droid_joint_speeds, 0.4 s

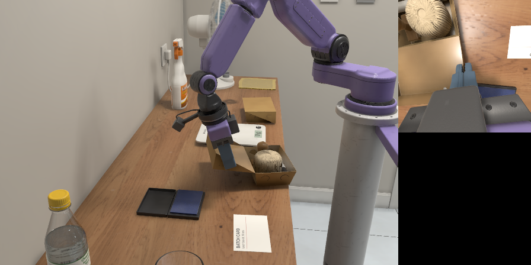R joints 39 -82 49 95 7 53 -155, 351 171 85, -27 -13 -95, -23 97 -6, 5. Camera 289 1056 538, 14 -91 -39, -99 -15 0

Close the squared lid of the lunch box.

[0.22, -0.45, -0.39, 0.55, -0.42, -0.70, 0.57, 0.93]
